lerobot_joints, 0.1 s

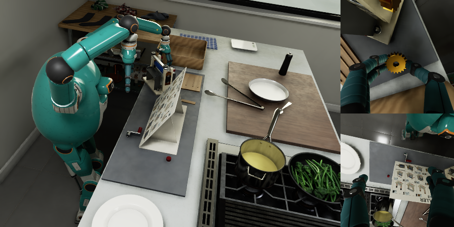R joints 4 143 42 93 -31 107 127, 277 -265 405, 0 0 -100, 0 100 0, 126, tips 0 -75 146, 12 74 147, -12 74 147. L joints 91 82 -93 68 -61 77 132, 506 473 64, 5 -18 -98, -66 73 -17, 36, tips 0 25 144, 12 -27 146, -12 -28 146. Torso joints 485. Base. Camera 303 -1328 1078, 12 77 -62, 99 -8 10
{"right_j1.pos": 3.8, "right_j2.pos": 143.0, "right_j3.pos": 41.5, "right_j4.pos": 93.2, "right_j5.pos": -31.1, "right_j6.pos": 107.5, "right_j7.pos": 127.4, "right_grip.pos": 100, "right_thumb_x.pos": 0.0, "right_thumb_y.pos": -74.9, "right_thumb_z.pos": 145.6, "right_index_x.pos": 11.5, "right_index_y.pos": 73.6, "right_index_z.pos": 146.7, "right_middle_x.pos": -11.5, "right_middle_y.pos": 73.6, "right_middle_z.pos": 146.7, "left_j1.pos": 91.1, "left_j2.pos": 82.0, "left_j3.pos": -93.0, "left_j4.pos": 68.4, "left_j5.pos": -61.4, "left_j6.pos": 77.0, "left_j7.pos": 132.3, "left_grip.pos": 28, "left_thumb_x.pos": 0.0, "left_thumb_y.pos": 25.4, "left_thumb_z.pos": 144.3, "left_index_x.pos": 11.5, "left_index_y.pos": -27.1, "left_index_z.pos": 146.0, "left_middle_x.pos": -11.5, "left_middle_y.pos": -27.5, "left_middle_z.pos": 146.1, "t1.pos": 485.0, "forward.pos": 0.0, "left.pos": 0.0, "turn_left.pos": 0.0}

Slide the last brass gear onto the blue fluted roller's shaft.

{"right_j1.pos": 3.8, "right_j2.pos": 143.0, "right_j3.pos": 41.5, "right_j4.pos": 93.2, "right_j5.pos": -31.1, "right_j6.pos": 107.5, "right_j7.pos": 127.4, "right_grip.pos": 100, "right_thumb_x.pos": 0.0, "right_thumb_y.pos": -74.9, "right_thumb_z.pos": 145.6, "right_index_x.pos": 11.5, "right_index_y.pos": 73.6, "right_index_z.pos": 146.8, "right_middle_x.pos": -11.5, "right_middle_y.pos": 73.6, "right_middle_z.pos": 146.8, "left_j1.pos": 87.6, "left_j2.pos": 87.2, "left_j3.pos": -90.4, "left_j4.pos": 70.0, "left_j5.pos": -52.1, "left_j6.pos": 74.6, "left_j7.pos": 134.9, "left_grip.pos": 16, "left_thumb_x.pos": 0.0, "left_thumb_y.pos": 6.8, "left_thumb_z.pos": 138.2, "left_index_x.pos": 11.5, "left_index_y.pos": -11.6, "left_index_z.pos": 142.0, "left_middle_x.pos": -11.5, "left_middle_y.pos": -11.1, "left_middle_z.pos": 142.1, "t1.pos": 485.1, "forward.pos": 0.0, "left.pos": 0.0, "turn_left.pos": 0.0}
